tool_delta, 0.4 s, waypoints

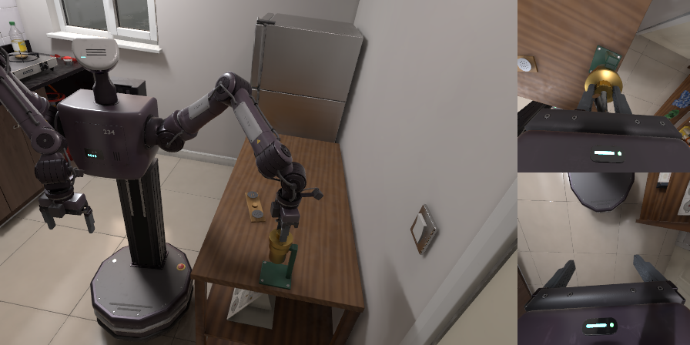R -505 722 687, 0 100 0, 100 0 -3, 110. L 141 668 674, 0 100 0, 14 0 -99, 33. Base. Camera 872, 6 56 83, 99 -10 0

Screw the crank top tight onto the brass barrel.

R500500500500500500500 L501499499500500537467 B500500500
